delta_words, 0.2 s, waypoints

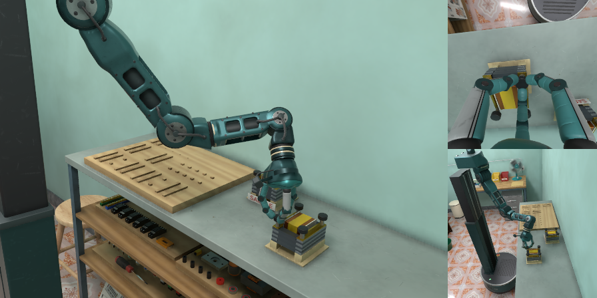R 170 559 981, 0 100 0, -19 0 98, 17, tips 0 -17 152, 14 8 152, -15 9 152. Base. Camera 665, 2 36 93, 100 -5 0

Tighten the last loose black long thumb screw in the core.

R right 1 up 1 near 1 cw 18 open 1t500526485i469482475m534480473 B500500500
